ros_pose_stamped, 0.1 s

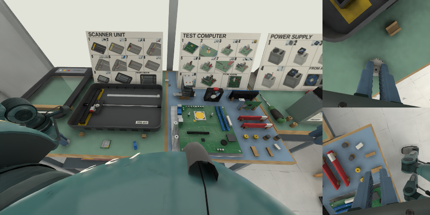R 358 -378 182, 0 0 -100, -100 -6 0, 13. L 214 470 16, 0 0 -100, -61 -79 0, 11. Base. Head 14 50. Camera 104 18 495, 62 15 -77, 24 -97 0
right_pose: {position: {x: 0.3582, y: -0.3780, z: 0.1817}, orientation: {x: 0.729, y: -0.684, z: 0.001, w: 0.002}}
right_gripper: {position: 0.0130}
left_pose: {position: {x: 0.2135, y: 0.4700, z: 0.0162}, orientation: {x: 0.946, y: -0.323, z: -0.002, w: 0.000}}
left_gripper: {position: 0.0114}
base: {forward: 0.0000, left: 0.0000, turn_left: 0.000}
head: {pan: 0.243, tilt: 0.873}

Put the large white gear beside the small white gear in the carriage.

right_pose: {position: {x: 0.3584, y: -0.3777, z: 0.1818}, orientation: {x: 0.730, y: -0.684, z: 0.001, w: 0.001}}
left_pose: {position: {x: 0.2130, y: 0.4709, z: 0.0150}, orientation: {x: 0.946, y: -0.323, z: 0.000, w: 0.000}}
left_gripper: {position: 0.0004}
base: {forward: 0.0000, left: -0.0001, turn_left: 0.000}
head: {pan: 0.242, tilt: 0.871}
